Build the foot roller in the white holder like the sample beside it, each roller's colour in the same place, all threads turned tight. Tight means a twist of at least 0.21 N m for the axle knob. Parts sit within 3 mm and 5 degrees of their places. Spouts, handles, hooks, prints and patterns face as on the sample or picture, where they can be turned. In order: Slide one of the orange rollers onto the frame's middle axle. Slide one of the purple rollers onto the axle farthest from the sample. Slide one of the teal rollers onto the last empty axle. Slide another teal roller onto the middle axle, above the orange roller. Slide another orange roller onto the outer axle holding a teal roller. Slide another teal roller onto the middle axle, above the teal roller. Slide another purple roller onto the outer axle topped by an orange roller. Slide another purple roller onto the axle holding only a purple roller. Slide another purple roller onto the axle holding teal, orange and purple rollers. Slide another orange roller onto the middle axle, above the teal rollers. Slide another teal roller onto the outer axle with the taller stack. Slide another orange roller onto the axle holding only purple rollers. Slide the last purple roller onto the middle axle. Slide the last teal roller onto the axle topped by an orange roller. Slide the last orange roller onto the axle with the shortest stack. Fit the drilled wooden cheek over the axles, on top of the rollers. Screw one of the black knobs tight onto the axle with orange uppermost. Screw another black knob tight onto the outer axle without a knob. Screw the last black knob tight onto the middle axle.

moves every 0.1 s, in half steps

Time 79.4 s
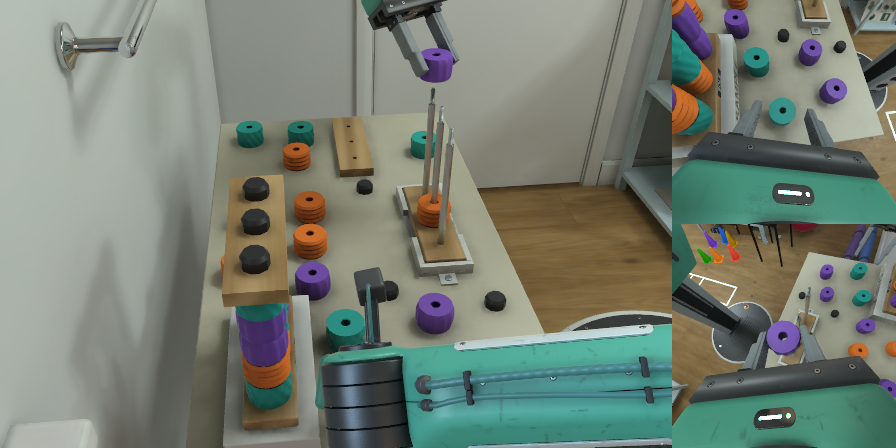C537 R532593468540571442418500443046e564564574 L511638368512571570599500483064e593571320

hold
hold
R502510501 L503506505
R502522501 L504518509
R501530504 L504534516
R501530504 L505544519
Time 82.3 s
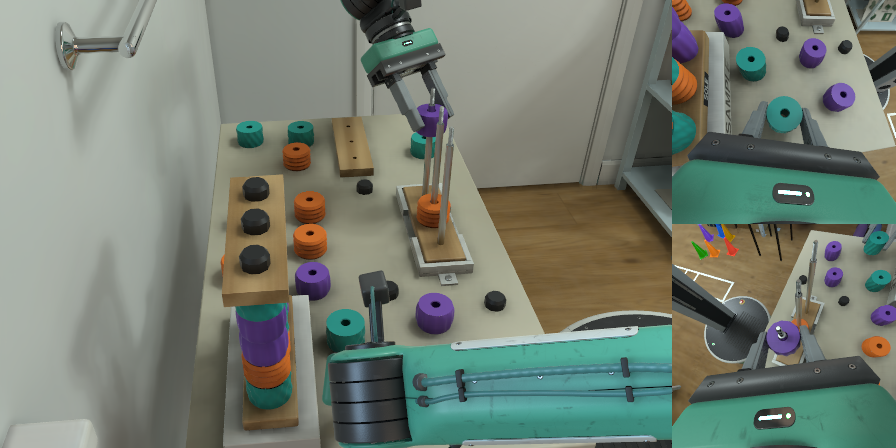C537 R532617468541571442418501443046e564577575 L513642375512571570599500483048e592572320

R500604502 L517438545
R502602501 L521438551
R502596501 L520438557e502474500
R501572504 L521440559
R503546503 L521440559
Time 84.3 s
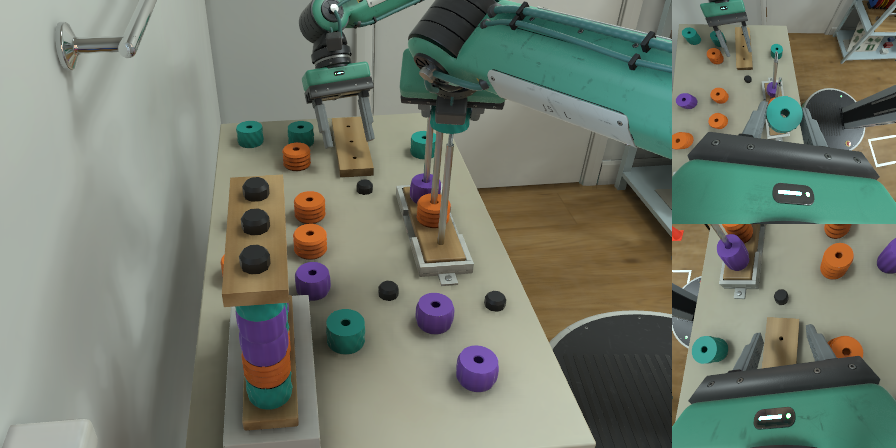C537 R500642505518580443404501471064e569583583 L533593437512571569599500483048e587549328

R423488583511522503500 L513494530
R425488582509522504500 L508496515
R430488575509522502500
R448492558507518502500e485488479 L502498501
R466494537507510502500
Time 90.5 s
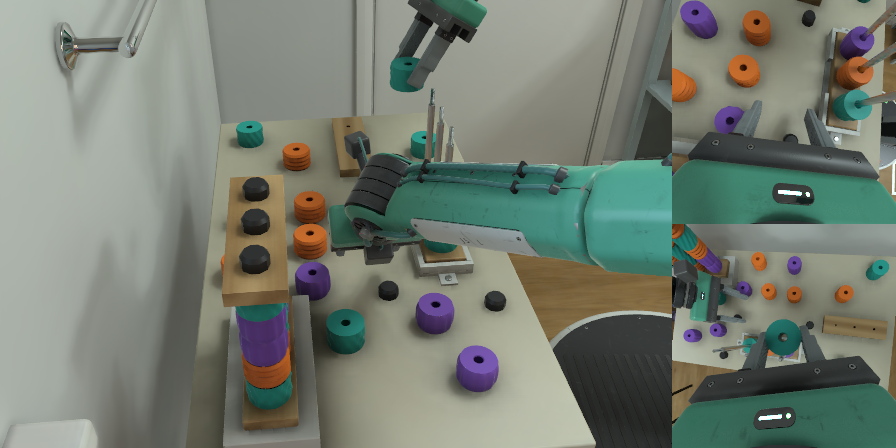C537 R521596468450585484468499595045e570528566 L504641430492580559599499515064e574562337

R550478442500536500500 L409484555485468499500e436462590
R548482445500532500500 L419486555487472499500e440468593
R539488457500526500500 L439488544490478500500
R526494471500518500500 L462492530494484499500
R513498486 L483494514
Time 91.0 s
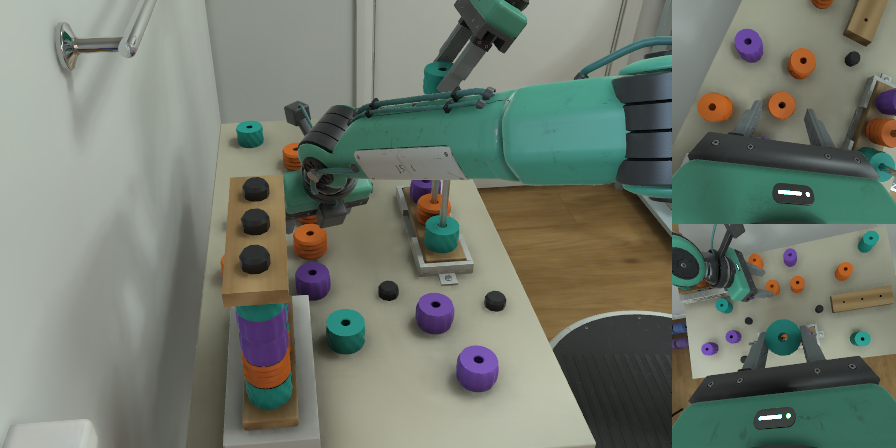C537 R530593457447585496490498600045e568520547 L488638440482585550594500533064e562554355

R505498497498502500500
R502498501
hold
hold
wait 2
R501498504
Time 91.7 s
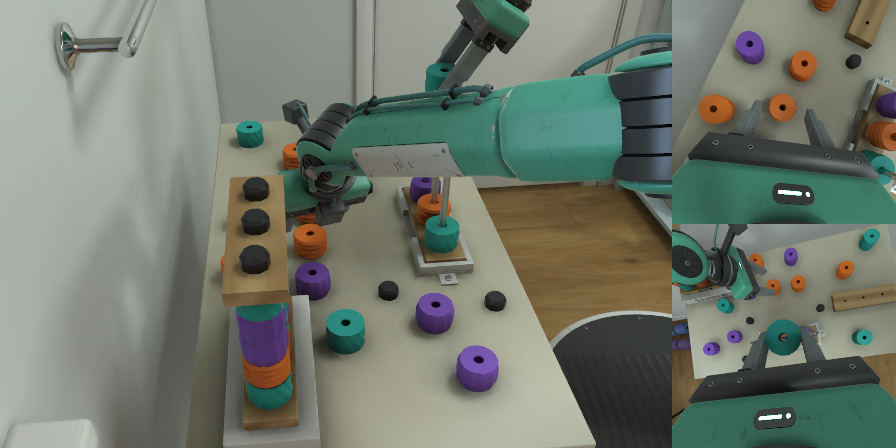C537 R530593456447585496491499600045e568520546 L487638441482585550594500534064e562554356

hold
hold
L500498502
hold
R501504498 L501502504
R501514494 L501512506
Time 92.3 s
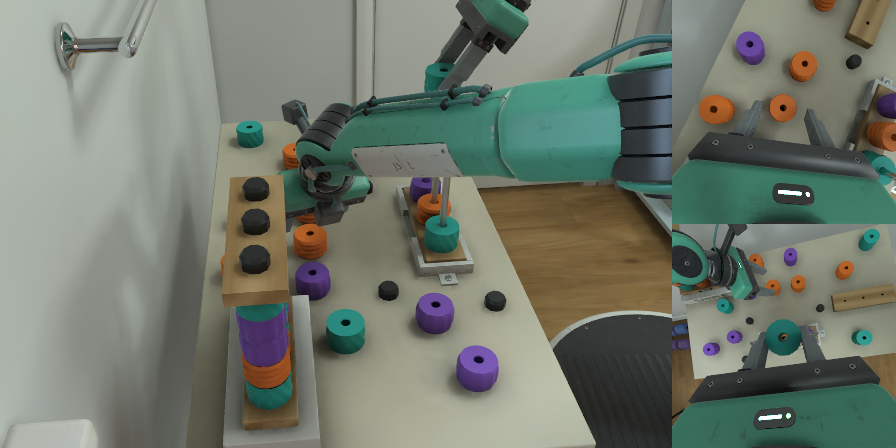C537 R530593457447585496491499600045e568520546 L487638441482585550594500534064e561554357

R500524492 L500526508
R501528496 L498542511
R502532500 L499544513
R502536501 L500534510
R502532501 L499520506
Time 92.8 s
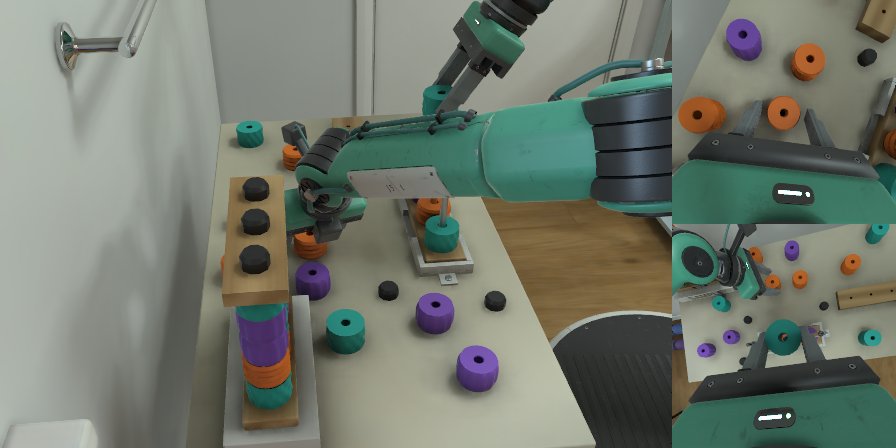C537 R530601455447585496491499600045e565524544 L486648443482585550594500534064e559560359

R504522501 L500510502
R503510503 L502504501
hold
L502500501
L502500501498500500460
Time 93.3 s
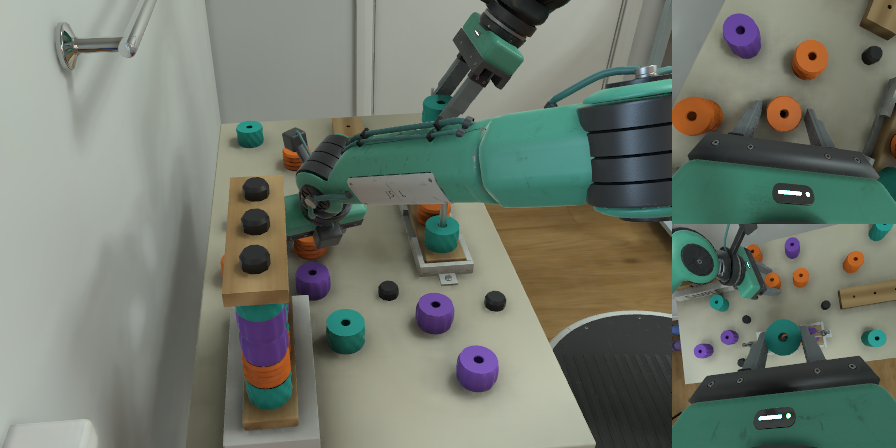C537 R530604455446584496491499600045e564525544 L486650443482585550594500534064e559562360

L502500501498500500460
L500498502500500500460
L500498502500500500490
L502498500500500500490
L502498501500500500490
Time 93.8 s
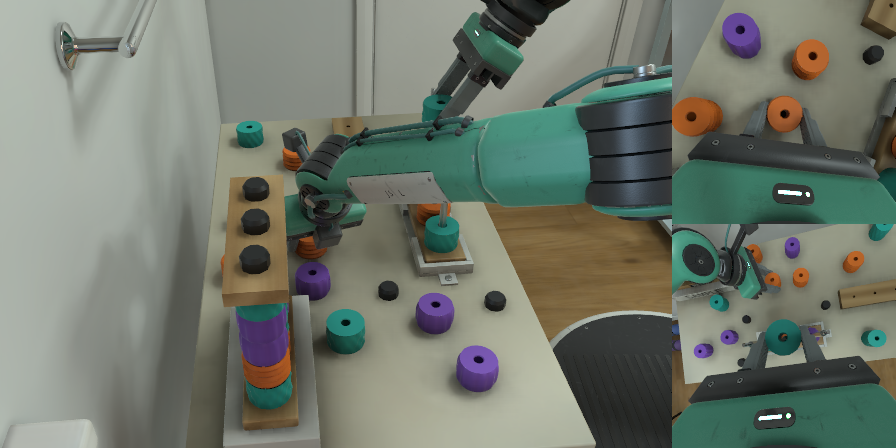C537 R530604455446584496491499600045e564525544 L486650443482585549594501534047e559561360

hold
hold
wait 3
R505498503
R505494503
R503498503
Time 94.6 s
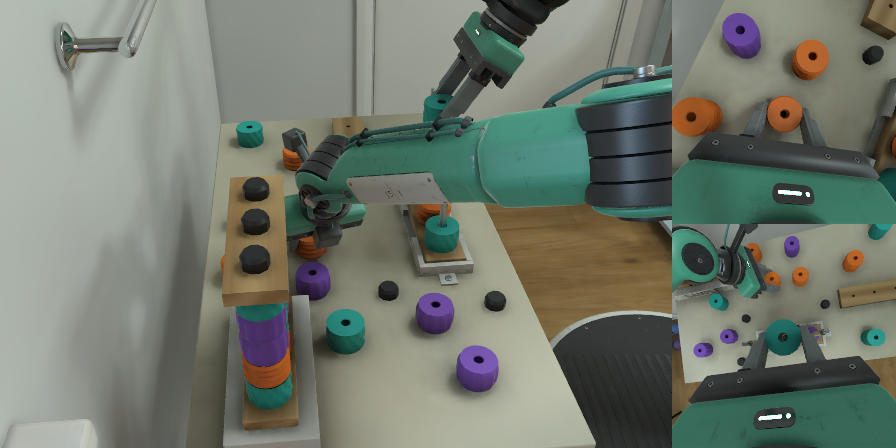C537 R530604455447585496491499600045e565525544 L486650443482585549594500534047e559562360

R503504503
R502506501
hold
hold
hold
R502516501
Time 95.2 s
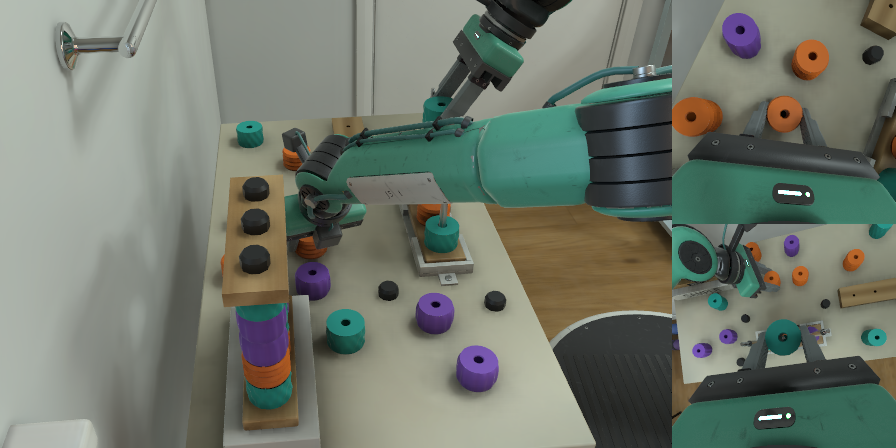C537 R530605455447585496491499600045e564526544 L486650443482585549594500534047e559562360

R502538501 L502496500
R502570501e482536484 L502484500e499490504
R500592502e476548479 L504470501
R502604501e472560478 L513454501
R502602501e472566480 L523446501500502500500
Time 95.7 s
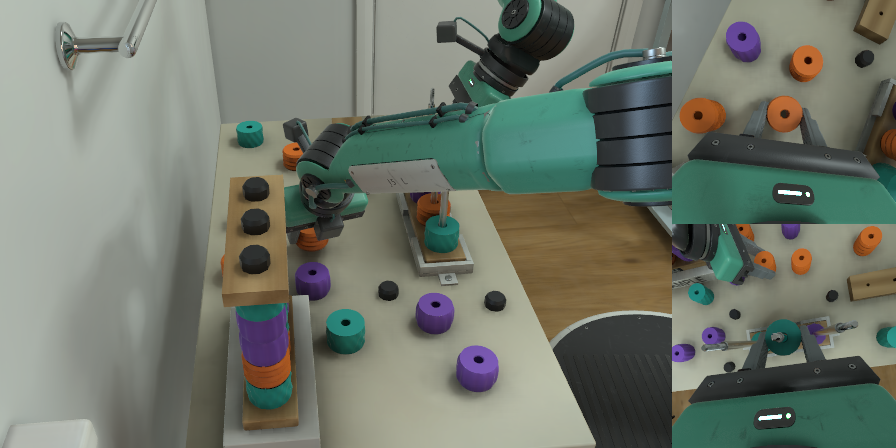C537 R530624456447585496491499600045e559535540 L487645443482585549594500534047e560557359

R502580501e480554484 L531438499500506500500
R502552501e487538489 L539434499500512500500
R502524501 L545426497500516500500
R502510501500500500518 L551424498500520500500
L553422499500520500500
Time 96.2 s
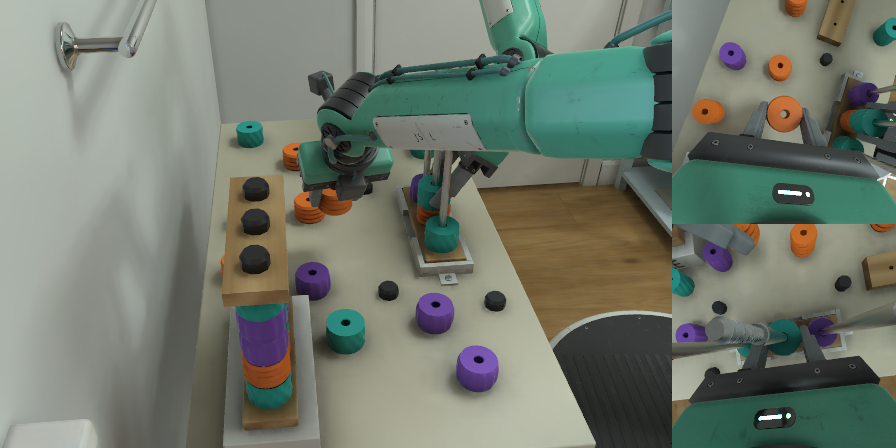C537 R530637456447584496491499600049e556544537 L497628442487585551597501524047e566548352

R502500501 L555424499500522498500
R516498504 L557422498500522498500
R533498508 L559424498500522500500e525474477
R558498519 L561426497500522500500e528472479
R576498535 L565428496500522500500
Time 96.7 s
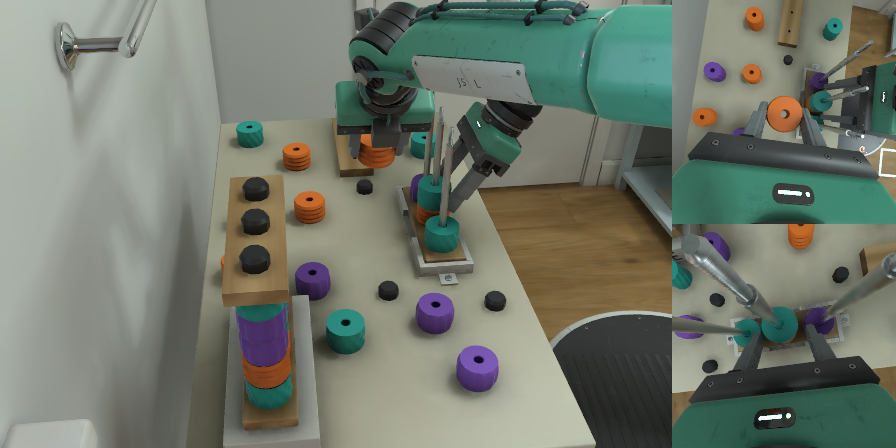C537 R534637456447585496491499600063e557543538 L510610441496585553600501507047e573540344

R574500560e508490539 L567434498500522498500
R557502583e512488559 L569440497500520500500
R528502598e520490582 L567450498500520500500
R505504604e527494601 L564460499500518500500
R487502606e535498611 L551476498500514498500
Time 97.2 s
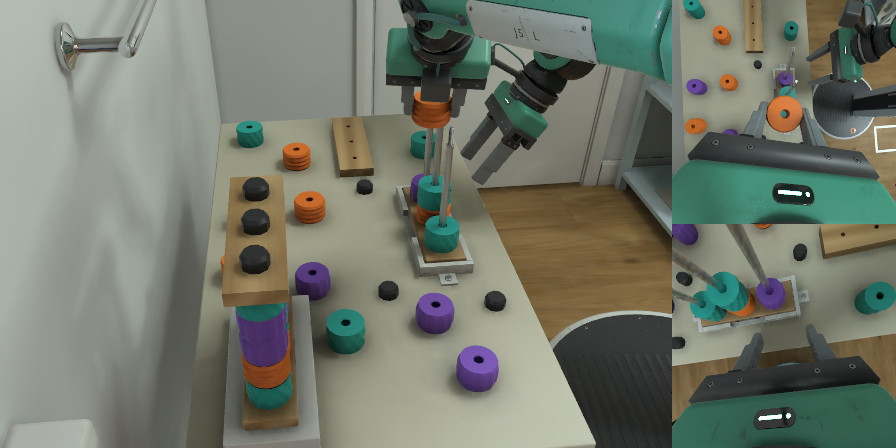C537 R548638478447585496491499600063e561541555 L528594440506585553599501487046e581536338

R478502604e543496607 L539488499500510498500
R470502604e550516620 L523494501
R467500601e557536624
R467502599e563552623
R467502593e565542604
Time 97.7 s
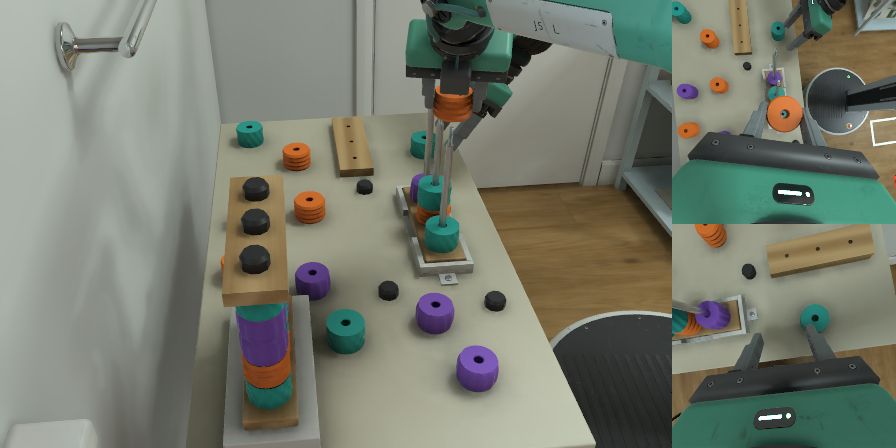C537 R541638504447585496491499600063e575546586 L533593440509585552599500483046e583536336

R476500570e554534575
R484500543e537532551
R493500520e518524524
R498498507
hold
